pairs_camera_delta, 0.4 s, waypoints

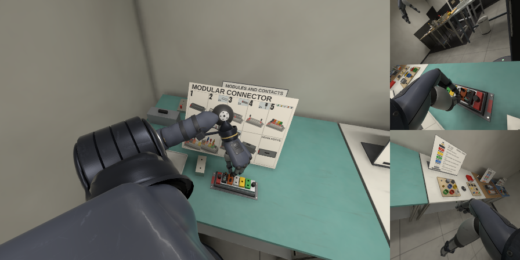R 495 357 99, 0 66 75, 85 -39 34, 96, tips 15 -12 123, 21 106 124, 4 106 125, -13 107 122, -28 104 102. L 139 158 611, 3 73 68, -51 -57 64, 0, tips 15 -37 124, 16 -54 126, 6 -45 63, -10 -42 56, -22 -42 51. Base. Head 59 49. Camera 646, 0 -66 -75

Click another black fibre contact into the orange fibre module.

R: position x=+0 y=+0 z=+0 | L: position x=+0 y=+9 z=+11 rotation rx=+0.5 ry=+0.0 rz=-0.1 grip=+1 thumb thumb_x=+1 thumb_y=-10 thumb_z=-3 index index_x=+2 index_y=+12 index_z=-5 middle middle_x=+0 middle_y=+0 middle_z=+0 ring ring_x=+0 ring_y=+0 ring_z=+0 little little_x=+1 little_y=+1 little_z=+0 | base forward=+0 left=+0 turn_left=+0.0 | head pan=-0.6 tilt=+0.0
